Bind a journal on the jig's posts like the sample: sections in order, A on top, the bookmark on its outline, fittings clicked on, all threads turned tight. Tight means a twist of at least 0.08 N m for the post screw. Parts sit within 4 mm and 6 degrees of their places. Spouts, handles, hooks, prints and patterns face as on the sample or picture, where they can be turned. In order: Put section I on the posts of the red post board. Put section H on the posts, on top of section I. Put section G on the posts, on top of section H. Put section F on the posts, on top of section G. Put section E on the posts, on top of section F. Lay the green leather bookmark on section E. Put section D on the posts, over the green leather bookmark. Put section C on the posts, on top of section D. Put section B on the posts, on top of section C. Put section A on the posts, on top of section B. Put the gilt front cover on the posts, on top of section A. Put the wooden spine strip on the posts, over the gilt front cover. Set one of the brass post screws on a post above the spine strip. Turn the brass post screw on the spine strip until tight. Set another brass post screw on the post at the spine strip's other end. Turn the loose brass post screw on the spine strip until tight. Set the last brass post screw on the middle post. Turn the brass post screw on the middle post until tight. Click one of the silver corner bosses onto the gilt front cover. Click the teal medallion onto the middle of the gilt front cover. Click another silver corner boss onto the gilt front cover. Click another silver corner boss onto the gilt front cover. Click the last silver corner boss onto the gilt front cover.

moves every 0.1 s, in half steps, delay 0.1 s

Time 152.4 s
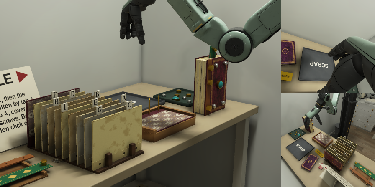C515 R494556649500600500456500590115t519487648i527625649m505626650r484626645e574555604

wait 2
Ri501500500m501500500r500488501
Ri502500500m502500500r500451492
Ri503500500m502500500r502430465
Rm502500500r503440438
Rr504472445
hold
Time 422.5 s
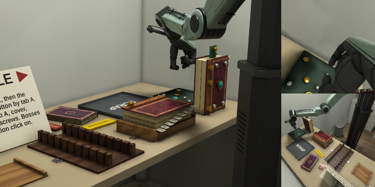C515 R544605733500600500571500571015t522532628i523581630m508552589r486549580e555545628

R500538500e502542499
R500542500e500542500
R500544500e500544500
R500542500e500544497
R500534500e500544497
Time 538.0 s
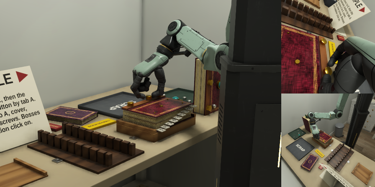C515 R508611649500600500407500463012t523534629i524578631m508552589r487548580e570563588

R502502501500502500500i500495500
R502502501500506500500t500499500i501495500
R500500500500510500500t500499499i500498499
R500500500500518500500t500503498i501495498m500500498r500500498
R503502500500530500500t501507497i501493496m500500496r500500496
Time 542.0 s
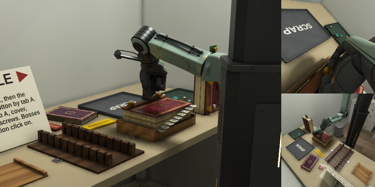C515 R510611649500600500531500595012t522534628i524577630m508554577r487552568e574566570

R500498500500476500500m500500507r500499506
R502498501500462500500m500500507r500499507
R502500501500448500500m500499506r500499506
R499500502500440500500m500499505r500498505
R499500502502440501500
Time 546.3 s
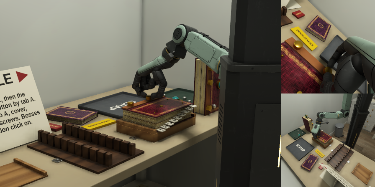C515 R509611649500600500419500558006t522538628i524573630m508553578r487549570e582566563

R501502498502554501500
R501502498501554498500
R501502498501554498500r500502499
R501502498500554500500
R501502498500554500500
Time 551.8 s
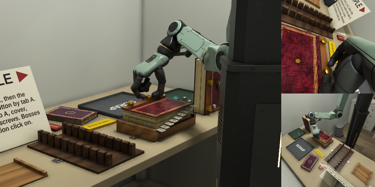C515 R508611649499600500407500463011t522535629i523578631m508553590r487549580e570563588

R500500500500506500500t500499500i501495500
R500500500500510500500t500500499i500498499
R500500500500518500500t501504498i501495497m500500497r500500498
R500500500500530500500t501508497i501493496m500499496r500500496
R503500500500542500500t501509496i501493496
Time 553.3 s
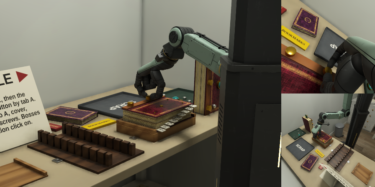C515 R509611649500600500436500577006t522538628i524573631m508553577r487550569e584566562

R501502498500554500500
R501500498500554500500
R501500498500556500500
R500502497500560500500
R500502497500562500500
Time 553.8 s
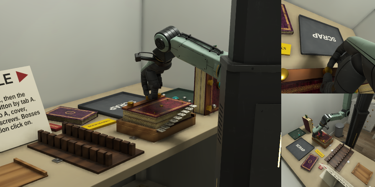C515 R509611649500600500484500599006t522538628i524573631m508553576r487551568e582566564

R500500497500558500500
R500500497500550500500
R500502497498538499500
R501500498498524499500
R500500500500512500500
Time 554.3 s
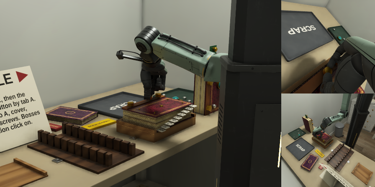C515 R509611649500600500530500595006t522538628i524573631m508553576r487551568e574566570

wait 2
Rt502507497i502493496m500501499r500501499
Rt501503499i501497499m500501500
Rt500499500i499500500m500499500r500499500
Ri499501500m500499501r500499501
Rt500499500
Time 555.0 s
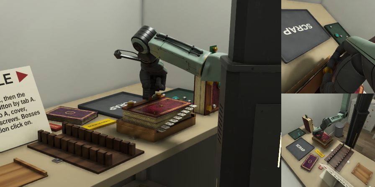C515 R509611649500600501533500594008t522537628i524574631m508553576r487551568e574566570

Rt500499500i500501500
Rt500497500i500502500
Rt500496501i500503500
Rt500497500
Rt501500500i499502500m500499505r500499504
Ri500501499m500500507r500499506
R500500500500498500500m500500507r500498508
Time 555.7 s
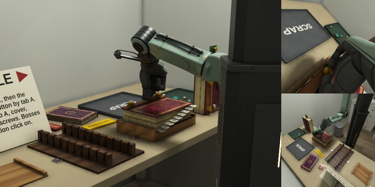C515 R509611649500600500533500595013t522533629i523578631m508553578r487550569e574566570

R500500500498492499500t500501500m500500507r500499507
R500500500500482500500m500500506r500499505
R502500501500470500500r500500503
R502500501500454500500
R499500502500442500500
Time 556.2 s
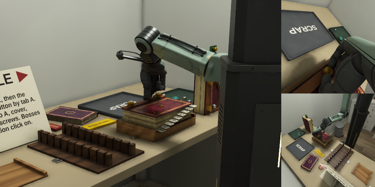C515 R509611649501600500519500598012t522534629i524578630m508553589r487548579e577566568

R502500501502438501500
R500498503502440501500m500500501
R499498502502444501500
R499500502499444502500
R499500502499446502500
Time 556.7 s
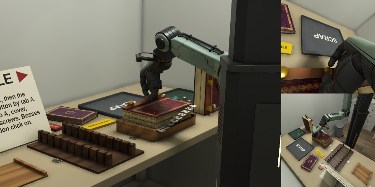C515 R509611649501600500459500591012t522534629i524578630m508553590r487548579e584566562

R499500502502446501500
R500500500502446501500
R500500500500446500500
R499500502500444500500
R499500502500442500500
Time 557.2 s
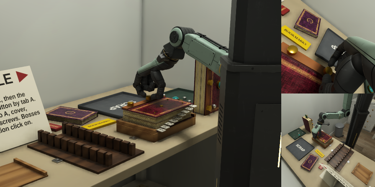C515 R509611649500600501419500559012t522534629i524578630m508553590r487548579e581566564

R499500502498438499500
R499500502498434499500
R499500502498428499500
R497500500498426499500
R497500500498434499500
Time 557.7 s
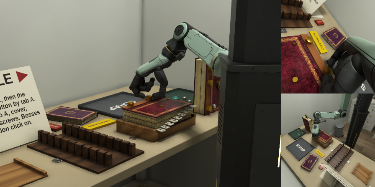C515 R508611649500600501400500507012t522534629i524578630m508553590r487548579e576566575

R500500500498448499500
R500500500498466499500
R500500497498478499500
hold
R500500500500498500500
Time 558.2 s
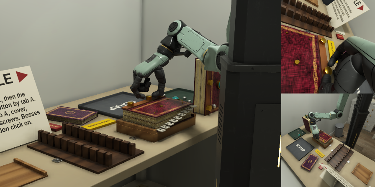C515 R508611649500600500407500464012t522534629i524578630m508553590r487548579e570563587

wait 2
Rt500501500i500499500
Rt500505500i500495500
R502500501500502500500
R502500501500504500500t500499500i501495500
R500500500500510500500i500499500
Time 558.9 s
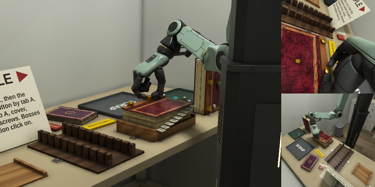C515 R508611649500600500407500464008t522537629i524575631m508553590r487548579e570563588

R500500500500518500500t500502498i500497498m500500498r500500499
R502500501500530500500t501507497i501494497m500499496r500500496
R503500500500542500500t501509496i502492496
R503500500502558501500t501507498i501493497m500500496r500500496
R503500500502570501500t501507498i501492497m500500496r500500497
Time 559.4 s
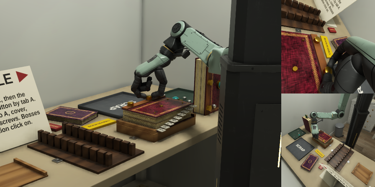C515 R508611650500600500400500498006t522538628i524573630m508552586r487549575e575565578

R503500500500572500500m500500496r500500497
R503502500500570500500m500500496r500501497
R503502500502564501500m500500496r500501497
R501502498502558501500
R501502498502556501500m500500497r500501497
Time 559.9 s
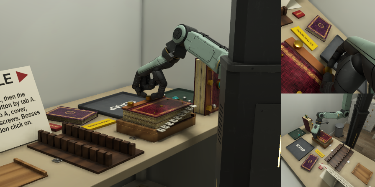C515 R509611650500600500415500553006t522538628i524573630m508552580r487549571e580566566

R501502498501554498500
R501502498501554498500m500501498r500501498
R501502498500554500500
R501502498500554500500m500502498r500501499
R501502498500554500500
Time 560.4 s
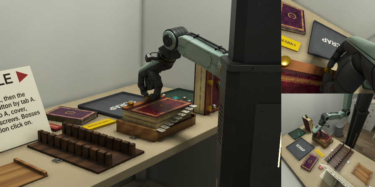C515 R509611649500600500453500588006t522538628i524573630m508553577r487551568e584566561

R501502498500556500500
R500502497500560500500
R500502497501562498500
R500502497500558500500
R500502497500550500500
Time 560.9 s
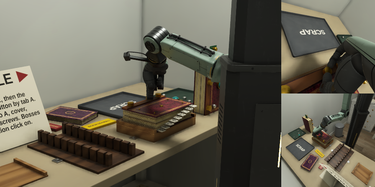C515 R510611649500600501513499599007t522538628i524573630m508554575r487551568e579566567

R500502500498536499500
R500502500498524499500
R500500500500514500500
hold
hold
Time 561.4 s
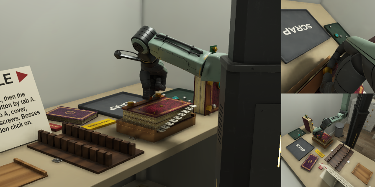C515 R510611649500600501533499594007t522538628i524573630m508554575r487551568e574566570

Rt501506498i501494497
Rt500503499i500497499
Rt500499500i500501500
hold
Rt500499500
Rt500499500i500501500
Rt500497500i499502499
Rt500497500i499503500
Ri500502500
R500500500500496500500t501500500i500502500m500499506r500498505
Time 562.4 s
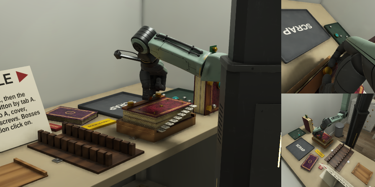C515 R510611649500600501533499594013t522533628i523577630m508554575r487551568e574566570

R500500500500492500500t500501500i500501500m500497509r500497508
R500500500500482500500m500499510r500497508
R500500500500470500500m500500507r500499507
R502500501500456500500m500500505
R500500503500442500500
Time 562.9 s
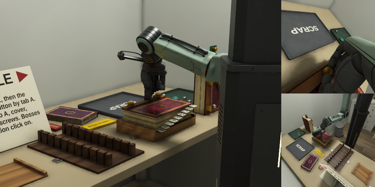C515 R509611649500600500515500599012t522534628i523578630m508553587r487548578e577566568

R500500503500438500500r500500501
R499500502502440501500m500500501r500500501
R499500502502442501500
R499500502499444502500
R499498502499446502500
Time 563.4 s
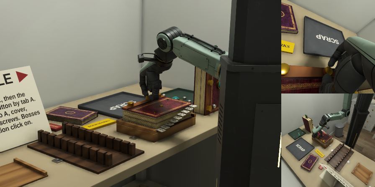C515 R509612649501600500459500591012t522534628i523578630m508552589r487548580e584566562

R502498501502446501500
R502500501502446501500
R499502502500446500500
R499500502500444500500
R499500502500442500500
